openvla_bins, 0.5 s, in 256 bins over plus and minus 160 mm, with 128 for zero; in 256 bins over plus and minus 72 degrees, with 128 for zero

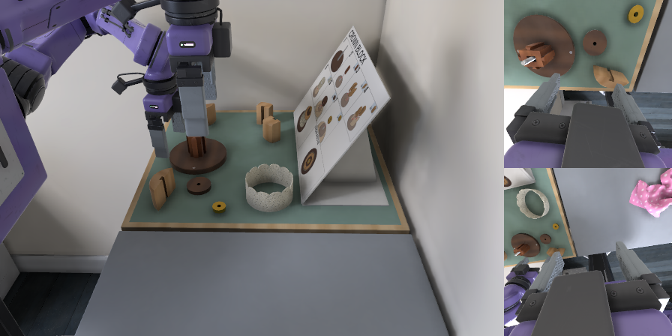R -70 -84 574, 3 80 59, -3 59 -80, 94. L -181 -65 917, 3 80 60, -21 59 -78, 94. Base. Camera 614, -3 -81 -59

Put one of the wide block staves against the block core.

128 128 128 128 128 128 255 120 165 124 128 132 131 255 128 128 128
